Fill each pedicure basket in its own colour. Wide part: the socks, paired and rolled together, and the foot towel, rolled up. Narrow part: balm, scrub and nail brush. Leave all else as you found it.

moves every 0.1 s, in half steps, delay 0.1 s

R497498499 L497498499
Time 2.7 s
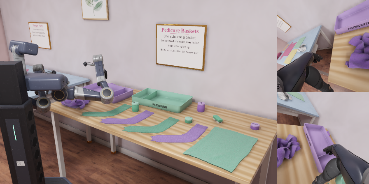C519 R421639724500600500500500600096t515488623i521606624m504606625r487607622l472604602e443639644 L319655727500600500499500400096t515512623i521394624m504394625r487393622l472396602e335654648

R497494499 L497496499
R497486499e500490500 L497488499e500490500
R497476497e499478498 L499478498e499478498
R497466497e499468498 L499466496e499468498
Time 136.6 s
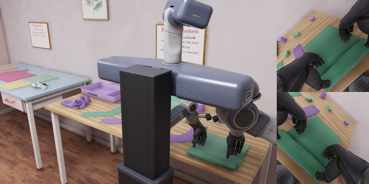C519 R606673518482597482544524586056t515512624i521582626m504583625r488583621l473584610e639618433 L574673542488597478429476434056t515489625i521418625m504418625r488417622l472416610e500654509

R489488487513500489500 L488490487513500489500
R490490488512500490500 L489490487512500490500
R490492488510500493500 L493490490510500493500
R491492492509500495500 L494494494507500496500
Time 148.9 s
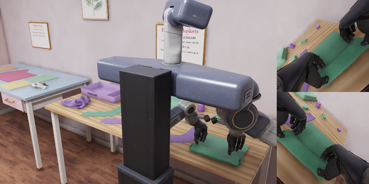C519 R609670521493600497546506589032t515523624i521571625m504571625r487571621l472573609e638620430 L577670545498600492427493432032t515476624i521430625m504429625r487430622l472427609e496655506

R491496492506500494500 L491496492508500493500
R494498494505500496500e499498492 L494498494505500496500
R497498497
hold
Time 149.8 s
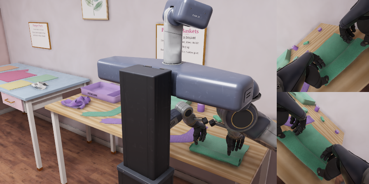C519 R608669519497600503546499589032t515523624i521570625m504570625r487570621l472573609e636621426 L576669544503600498426501432032t515476624i521430625m504429625r487430622l472428609e491655500

R491508490512500492500t500506499i500497499m500498499 L493508490512500490500t500493499i500503500m500502500
R491508490513500489500t500499500i499500500m500499500 L491510490512500490500t501487497i500506499m500503499
R491508490513500489500i500501500 L491508490513500489500t500502500i500499500m499500500
R491508492512500490500t500497501 L491510492513500489500t500505501i500498500m500500501
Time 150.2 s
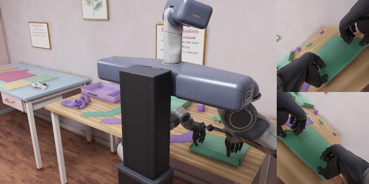C519 R607671518504599510545489588024t515528624i521567625m504568625r487569621l472571609e634624421 L575671542509599506427511433022t515470623i521434625m504432625r487431622l472429609e484654494

R493508492512502490500 L491510490512500492500m500499501
R493508490513502489500 L491510492512498492500
R491510490513500489500 L493508492513500489500
R493512490512500490500 L491512490513500489500
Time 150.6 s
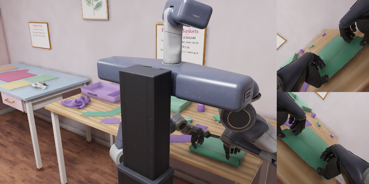C519 R605673517511597520545477586028t515525624i521569625m504568625r487569621l472571609e630627416 L573673541516597516428522434027t515474624i521432625m504432626r487431622l472429609e477651487

R493516492512500490500 L491516492512500490500
R494522495508500493500 L496524495508500493500
R496528499505498496500 L497528499507500496500
R498526501503498497500 L498524501505500496500
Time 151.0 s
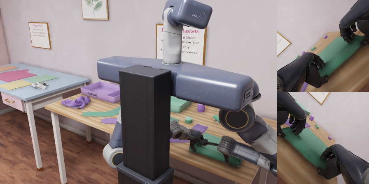C519 R604677515518594528543467584028t515525625i521569625m504568625r487569621l472571609e626629412 L572677540522595524430532437028t515474624i521432625m504432626r487431622l472429609e471648481

R500518500503500497500 L498518501
hold
R497502499 L497502499
hold
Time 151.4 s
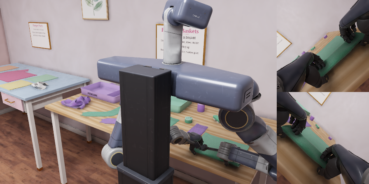C519 R605681516519593530542465584028t515525625i521569625m504568625r487569621l472571609e625631411 L573681540524594526430535437028t515474624i521432625m504432626r487431622l472429609e470647479

hold
hold
hold
R500500500 L500502500
R500502500
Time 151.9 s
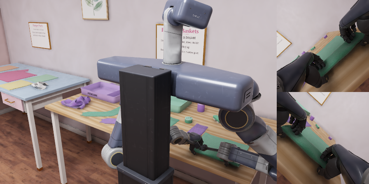C519 R605681516519593530542465584028t515525625i521569625m504568625r487569621l472571609e625631411 L573681540524594526430535437028t515474624i521432625m504432626r487431622l472429609e470647479

R501504502 L500502500
R499504503 L498502501
R498506501 L498502501
Li500500501
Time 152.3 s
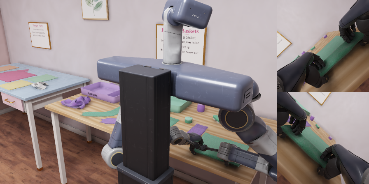C519 R605681516519593530542465584028t515526624i521569625m504568625r487569621l472571609e625631412 L573681540524594526430535437028t515474624i521432625m504432625r487431622l472429609e470647479

L500502500
hold
Lt500501501
hold
Rt501504500i500496500m500495500r500495500l500495500 Lt500497501i500507500m500505500r500506500l500505500
Lt500495500
Rt501504500i500496500m500495500l500495500 Lt500494500i500507500m500505500r500506500l500505500
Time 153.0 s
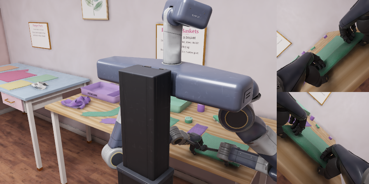C519 R605682516519594530542465584024t515528624i521567625m504567625r487566621l472569609e625631412 L573681540524594526430535437024t515473625i521434626m504433626r487433622l472432609e470647479

R500502500t500503500i500496500m500495500r500495500l500495500 Lt500494499i500508499m500506499r500506500l500505500
Rt500503500i500495500m500495500r500495500l500495500 Lt500495500i500508499m500506500r500506500l500505500
Rt500503500i500495500m500494500r500495500l500495500 Lt500496500i500508499m500506500r500506499l500505500
Rt500503500i500495500m500494499r500495500l501495500 Lt500496500i500508499m500505500r500507499l500505500
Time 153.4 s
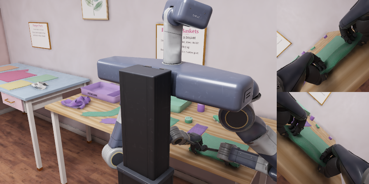C519 R605682516519593530541464584015t515532624i521563626m504562626r487561622l472562609e625631412 L573682540524594526430535437011t515466624i521441626m504439626r487440622l472438609e470648480

R499504498t500504500i500494499m500494499r500495500l501495500 L497502499500500500500t500495499i500508499m500506499r500506499l500505500
Ri500494499m500493499r500495500l500495500 L497504499t500494500i500508499m500507499r500505500l500505500
Rt500504500i500494499r500494500l500495500 Li499503499r501505500l500505500
R497504499t500504500i499494500m500493499r500494500l500495500 Lt500498499m500506499r501505500l500505500
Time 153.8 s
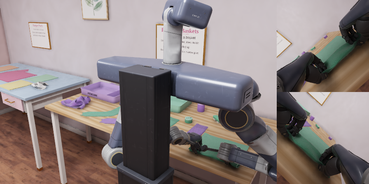C519 R605682516519593530541464584008t515535624i522559625m503558626r487556622l472556609e625631412 L573681540524593526431536438006t515465625i522445627m504444626r487447622l472444609e470647479

Rt500505500m501499499r500494500l500495500 Lm500507499r500506500l501505500
Rt500506500i500494500r501493499l500495500 L497504499l501505500
Rt500507500i500492499 Lm500506499
Rt500508499i500491498 Lt500492498i500506498m501502498
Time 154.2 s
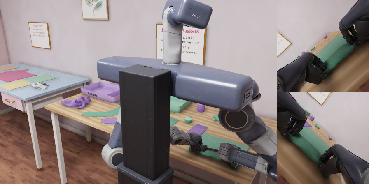C519 R605682516519593531541464584004t515538625i521556627m504557626r487550623l472550609e625631412 L573681540524593526431536438005t515466625i521444626m503449626r487452622l473450609e470647479

Rt500505498i499495498r500498499l500501500 L496504499t501483495i500511496m501504497
R499506498t501514495i499490496m500496498r500498499l501500500 Lt502475491i499515494m501506496
R499504498t502522491i498486494m500494497 Lt502475490
Rt503527489i498482493m500492497l500499500
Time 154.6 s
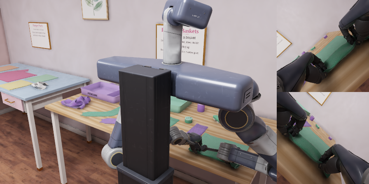C519 R605681516519593531541464584002t515539625i521555627m504557625r487549622l473550609e625631412 L573681540524593526430536438002t515463624i521445626m504448626r487452622l473451609e470647479

hold
Rt503526489
R502506499 Li499515494
L498502501
R501504497
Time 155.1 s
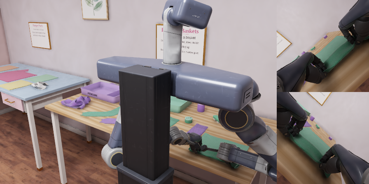C519 R604682516519593531541464584000t513540625i517555626m504556625r487549622l472549609e625631412 L573681540524593526430536438001t515463624i520446626m504448626r487452622l473451609e470647479

hold
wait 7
R504502499497502503500 L499500503497500503500
R504496501494502506500 L499496504495500504500
R507492502490502507500 L500490506492498507500
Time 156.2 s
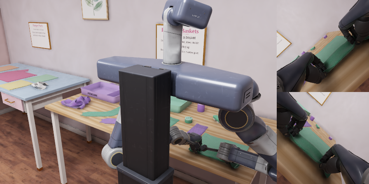C519 R604681516518594530542465584000t513540625i517555626m504556625r487549622l472549609e625631412 L573681540523594525430534437001t515463624i520446626m504448626r487452622l473451609e471648480

R507488502488502508500 L500486506488498510500
R507484502488500508500 L502482506488500510500
R507482502488500508500 L502480506488500508500
R504480501486502509500 L499482504488500508500
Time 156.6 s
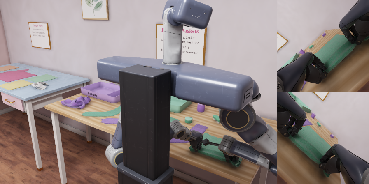C519 R605679517512597522544474586000t513540625i517555626m504555625r487547622l472549609e627629414 L573679541518597518429525435001t515463624i520446626m504447626r487453622l473451609e474650484

R504480501486500509500 L499482504488500510500
R506484505488500510500 L502482508488500510500
R508486506488500510500 L506484511488500510500
R511488509486500509500 L506488513487500511500
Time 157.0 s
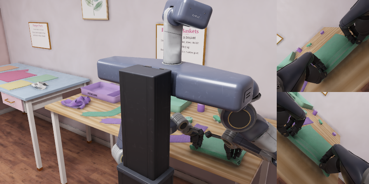C519 R606675517505599513546486588000t513540625i517555626m504555625r487547622l472549609e631626419 L574675542511599509427515433001t515463624i520446626m504448626r487453622l473451609e480653490

R510490512486500509500 L506490513486500509500
R510492512488502508500 L507490515488500508500
R512492511488502508500 L507490515488500510500
R512490511488500508500 L507490515488500510500
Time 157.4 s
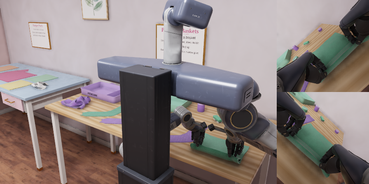C519 R608673520498600504546497589000t513540625i517555626m504555625r487547622l472549609e634624424 L576673544504600500427503432001t515463624i520447626m504448626r487453622l473451609e488655498

R512490513488500508500 L507490515488500510500
R512492513488500510500 L507492515488498510500
R512494511487500511500 L509492516488498510500
R512496513486500509500 L509496516488500508500
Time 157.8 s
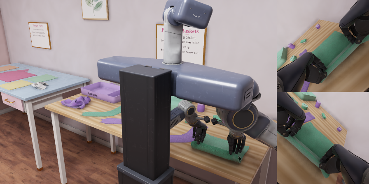C519 R610672522491599495546509588000t513540625i517554626m504555625r487547622l472549609e637620430 L578671546497600491427491432001t515463624i520447626m504448626r487453622l473451609e496655506

R513498515488500508500 L510498518488500508500
R513502515488500508500 L510502518488500510500
R515504514488500508500 L510502518488500510500
R516504516488500508500 L510504518488500510500
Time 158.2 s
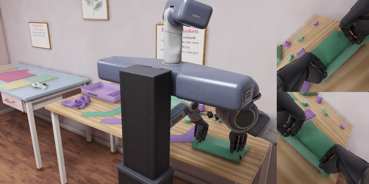C519 R612671525484598485545520587000t513540625i517554626m504555625r487547622l472549609e639618436 L580671550490598482428480434001t515463624i520447626m504448626r487453622l473451609e504653514

R516504516488502508500e506484532 L510504520488500508500
R516508516487502511500e504484532 L512508519488500508500
R516510516488500510500 L512510519488498510500
R516516516490500507500 L510514520490498509500
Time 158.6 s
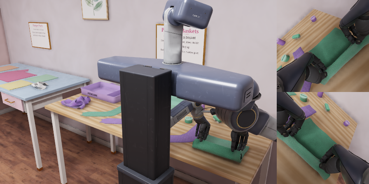C519 R615673529477594476543532584000t513540625i517554626m504555625r487547622l472549609e640615443 L583672553484595473429469436001t515463624i520447626m504448625r487453622l473451609e510651521

R515518514491500505500 L510518518492500507500
R512516511493500504500 L507518515493500504500
R509514508 L506514511
R505508503498500501500 L502508506498500501500
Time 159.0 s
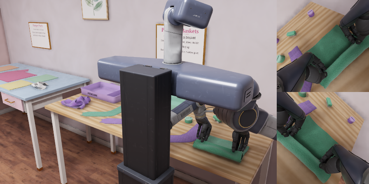C519 R617676532472591470541540582000t513540625i517554626m504555625r487547622l472549609e639614448 L585676556478591466431461439001t515463624i520447626m504448625r487453622l473451609e514648525

hold
hold
R501496497m501494497l500501500 L498496501t503477491i500513495
R502490499499500498500t504516493i503490496m500499498r500506501l499506501 L498492501503498501500t502485494i501506497m500501498r500494500l498495501
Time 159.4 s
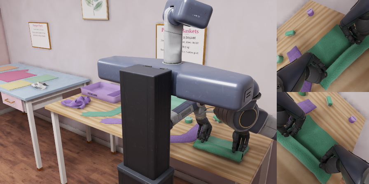C519 R618677533471591469541540582000t513540625i517554626m504555625r487547622l472549609e638615449 L586677557478591465432460439001t515463624i520447626m504448625r487453622l473451609e515648525

Rt503499498i503504499m500508500r500511500l498515501 L498492501t501501499i501494500m500491500r499487501l498488501
Rt502486499i503514500m500513500r499520500l500520500 L498496501t500511500i501486500m500488500r499479500l499481500
Rt501483500i502517500m500513501r500515500 Lt500514501i500484500m501486500r500483500
Rt500484501i502513499r501509500 Lt499513501m500489500r501489499l501492499
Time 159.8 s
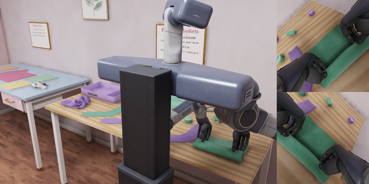C519 R618676533472591469541540582007t515538623i520559626m504562625r487558622l471562610e639614450 L586676557478591466432460438008t516464624i521441625m504441625r486441622l471441610e515648526

Rt500493500i501504499m500503500r501505500l501504499 Lt500506500i500495500m500494500l501494499
Rt500499500 Ll501496500
Li500501500
Ri500499500l500501500
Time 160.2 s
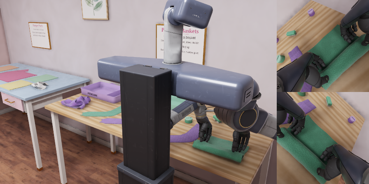C519 R618676533472591469541540582031t515523624i521570625m504570625r488569622l472571609e639614450 L586676557478591466432460438031t515476624i521430626m504431625r487430621l472430609e515648526

hold
hold
R497492499503500497500t500499500i500501500m500501500r500501500l500501500 L499494498503500497500i500499500m500499500r500499500l500499500
R497486499506500494500 L499488498505502494500
R498480501510500493500r500501500 L499480498508502491500
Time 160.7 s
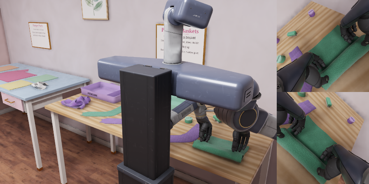C519 R618675533473592470541539582031t515524624i521570625m504570625r488570622l472572609e639614449 L586675557479592467432462438031t515476624i521430626m504430625r487430621l472428609e515648526

R496478499512500490500 L497478499512500490500
R494480494513500489500 L494482495513500489500
R491486490513500489500e505498477 L491488490513500489500
R488490487513500489500 L489490487513500489500
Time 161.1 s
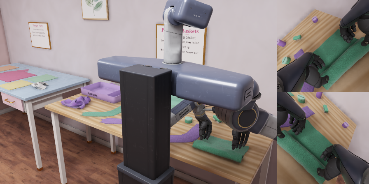C519 R618671533480596479544528586032t515523624i521570625m504570625r488571622l472573609e640614445 L586671557486596475429472435032t515476624i521430626m504430625r487429621l472428609e512649523

R487492485513500489500 L489492485513500489500
R487494485513500489500 L489492485513500489500
R489494485513500489500 L487494485513500489500
R487494485513500489500 L487494485513500489500
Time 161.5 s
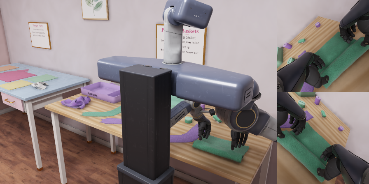C519 R616670530488599489546515588032t515523624i521570625m504570625r488571622l472573609e640615439 L584670555493599485427485433032t515476624i521430626m504430625r487429621l472428609e506652517

R487494485512500490500 L487494485512500490500
R488494489512500490500 L489494487510500493500
R491494490510500493500 L491494490510500493500
R491494492507498496500 L493496492508500493500
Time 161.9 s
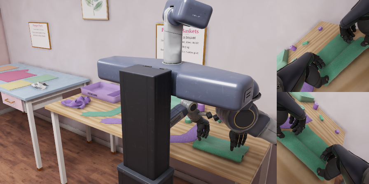C519 R614669528495600499546503589032t515523624i521570625m504570625r488571622l472573609e638618434 L582669552500600494427496432032t515476624i521430626m504430625r487429621l472428609e500654511

R494496494505500496500e501500491 L494498494505500496500
L496498495
hold
hold
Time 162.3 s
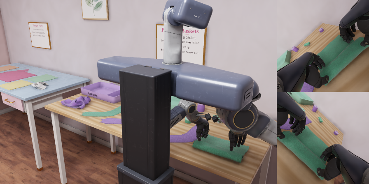C519 R613668527497600502546500589032t515523624i521570625m504570625r488571622l472573609e638619432 L581668551502600497427500432032t515476624i521430626m504430625r487429621l472428609e498655508

hold
R497502497503500497500 L497502499503500497500
R496504495505500496500 L495504497506500494500
R494506494508500493500 L494506494508500493500
R493506492512498490500 L494508494512500492500
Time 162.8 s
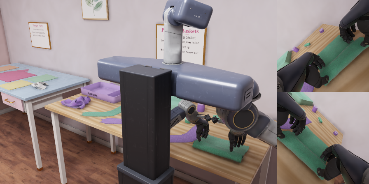C519 R613669527499600504546497589032t515523624i521570625m504570625r488571622l472573609e638620431 L581669551505600499427503432032t515476624i521430626m504430625r487429621l472428609e496655506

R493508492512498490500 L494508494513500489500
R493508492512500492500 L493508492512500490500
R493508492514500491500 L493508492512500492500
R493508492513500489500 L494508494514500491500
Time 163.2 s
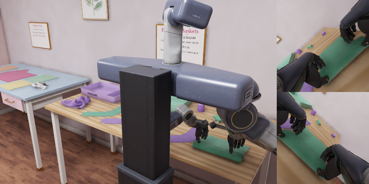C519 R612670526505599512545487588032t515523624i521570625m504570625r488571622l472573609e635623426 L580670550511599508427514433032t515476624i521430626m504430625r487429621l472428609e490655499

R494510494512500490500 L492508494513500489500
R494510494512500490500 L492508494512500490500
R493508492512500490500 L494508494512500490500
R493508492512500490500 L494510494513500489500
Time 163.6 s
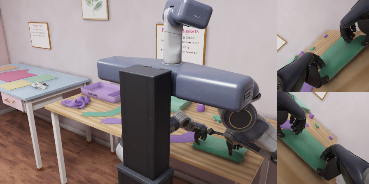C519 R612672524513597522544475586032t515523624i521570625m504570625r488571622l472573609e630628420 L579672549518597517428525435032t515476624i521430626m504430625r487429621l472428609e483654493

R494512494512500492500 L494512494513500489500
R494518495512500492500 L494516494512500490500
R495524497508500493500 L496524495508500493500
R496526499505500496500 L499528498507500496500
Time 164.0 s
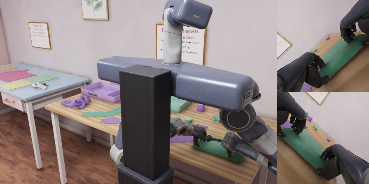C519 R611675524519593531542464584032t515523624i521570625m504570625r488571622l472573609e626631415 L579675548525593526431536438032t515476624i521430626m504430625r487429621l472428609e478652486

R500524500503500497500 L500524500
R500518500503500497500 L500518500501500497500
hold
R497502499
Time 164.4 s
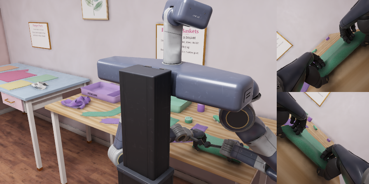C519 R611680524521592534541460582032t515523624i521571625m504571625r488571622l472573609e623633414 L579680548527592529431540439032t515476624i521430626m504430625r487429621l472428609e476651485

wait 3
Ri499499500 L497502499
hold
Rm500499500
Rm501499501
